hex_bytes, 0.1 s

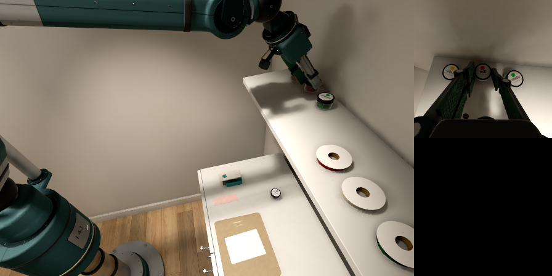R 292 380 624, 57 81 14, 24 0 -97, 46. Camera 963, -9 69 71, 99 13 0

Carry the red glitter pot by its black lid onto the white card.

83C8017A9800800800C0A
